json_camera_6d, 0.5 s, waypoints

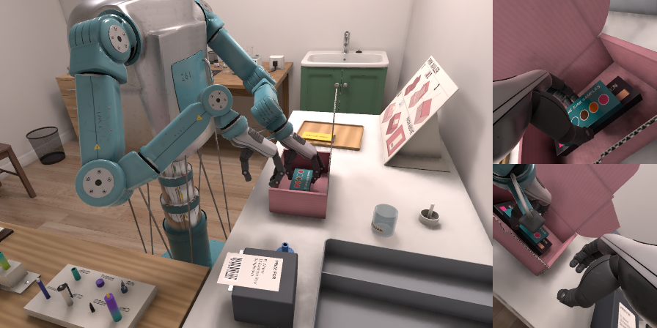R 35 34 771, -1 86 52, 98 10 -16, 44, tips 15 17 124, 21 76 125, 4 76 125. L 165 38 922, 6 86 50, -96 -9 27, 50, tips 15 -13 125, 21 -78 125, 4 -79 125. Base. Camera 553, -6 -86 -50
{"right": {"position": [0.035, 0.034, 0.771], "rotation": [0.191, -0.506, 0.841, 0.982, 0.104, -0.160], "gripper": 0.044, "thumb": [0.015, 0.017, 0.124], "index": [0.021, 0.076, 0.125], "middle": [0.004, 0.076, 0.125]}, "left": {"position": [0.165, 0.038, 0.922], "rotation": [-0.275, 0.498, -0.822, -0.959, -0.086, 0.268], "gripper": 0.050, "thumb": [0.015, -0.013, 0.125], "index": [0.021, -0.078, 0.125], "middle": [0.004, -0.079, 0.125]}, "base": [0.000, 0.000, 0.000]}

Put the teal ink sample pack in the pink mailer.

{"right": {"position": [0.035, 0.034, 0.771], "rotation": [0.193, -0.505, 0.841, 0.981, 0.104, -0.163], "gripper": 0.044, "thumb": [0.015, 0.017, 0.124], "index": [0.021, 0.077, 0.125], "middle": [0.004, 0.076, 0.125]}, "left": {"position": [0.165, 0.036, 0.921], "rotation": [-0.275, 0.500, -0.821, -0.959, -0.088, 0.268], "gripper": 0.052, "thumb": [0.015, -0.012, 0.125], "index": [0.021, -0.079, 0.125], "middle": [0.004, -0.080, 0.125]}, "base": [0.000, 0.000, 0.000]}
